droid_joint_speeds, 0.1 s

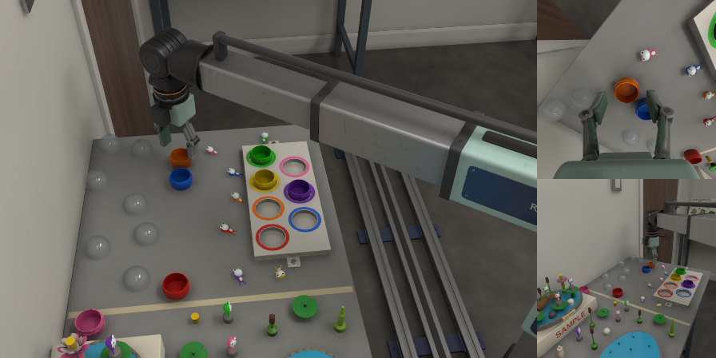R joints 80 87 194 201 0 -87 -89, 198 -842 47, 0 0 -100, -16 99 0, 62. Torso joints 624. Base. Camera 720 -101 861, -51 -48 -72, -68 73 0

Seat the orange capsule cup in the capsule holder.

[0.00, -0.04, 0.000, 0.001, 0.00, 0.04, 0.00, 0.35, 0.000, 0.000, 0.000, 0.00]
